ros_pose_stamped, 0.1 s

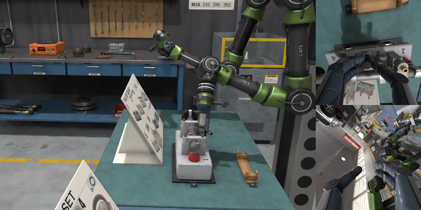R 506 -63 432, -21 98 3, -62 -10 -78, 28, tips 0 -23 145, 12 22 146, -12 22 147. L 360 261 137, 0 -2 -100, 21 98 -2, 12, tips 0 13 144, 12 -16 146, -12 -15 146. Base. Camera 491 1310 585, 4 -95 -32, -100 -4 1
right_pose: {position: {x: 0.5062, y: -0.0634, z: 0.4318}, orientation: {x: -0.676, y: 0.161, z: 0.307, w: 0.650}}
right_gripper: {position: 0.0280}
right_thumb: {thumb_x: 0.0000, thumb_y: -0.0229, thumb_z: 0.1454}
right_index: {index_x: 0.0115, index_y: 0.0222, index_z: 0.1464}
right_middle: {middle_x: -0.0115, middle_y: 0.0221, middle_z: 0.1466}
left_pose: {position: {x: 0.3599, y: 0.2614, z: 0.1368}, orientation: {x: 0.106, y: 0.994, z: -0.012, w: 0.003}}
left_gripper: {position: 0.0119}
left_thumb: {thumb_x: 0.0000, thumb_y: 0.0134, thumb_z: 0.1442}
left_index: {index_x: 0.0115, index_y: -0.0165, index_z: 0.1461}
left_middle: {middle_x: -0.0115, middle_y: -0.0147, middle_z: 0.1456}
base: {forward: 0.0000, left: 0.0000, turn_left: 0.000}

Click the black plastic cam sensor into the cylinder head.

right_pose: {position: {x: 0.5062, y: -0.0635, z: 0.4318}, orientation: {x: -0.676, y: 0.161, z: 0.307, w: 0.650}}
right_gripper: {position: 0.0278}
right_thumb: {thumb_x: 0.0000, thumb_y: -0.0224, thumb_z: 0.1454}
right_index: {index_x: 0.0115, index_y: 0.0223, index_z: 0.1463}
right_middle: {middle_x: -0.0115, middle_y: 0.0227, middle_z: 0.1464}
left_pose: {position: {x: 0.3595, y: 0.2615, z: 0.1314}, orientation: {x: 0.106, y: 0.994, z: -0.012, w: 0.004}}
left_gripper: {position: 0.0000}
left_thumb: {thumb_x: 0.0000, thumb_y: -0.0077, thumb_z: 0.1341}
left_index: {index_x: 0.0115, index_y: 0.0053, index_z: 0.1363}
left_middle: {middle_x: -0.0115, middle_y: 0.0020, middle_z: 0.1387}
base: {forward: 0.0001, left: -0.0002, turn_left: 0.000}
